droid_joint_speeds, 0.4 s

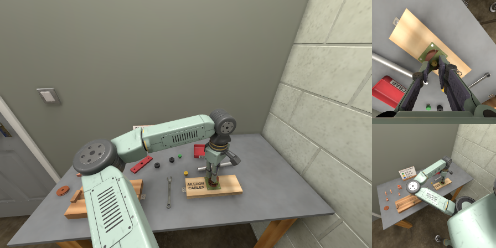R joints -45 99 76 119 75 98 58, 617 -113 87, 0 0 -100, -72 70 0, 20. Torso joints 598. Base. Camera 247 0 547, 86 0 -51, 0 -100 0

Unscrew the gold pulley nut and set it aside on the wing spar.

[0.03, -0.03, -0.01, -0.01, 0.02, 0.02, 1.94, 0.83, 0.000, 0.000, 0.000, 0.000]
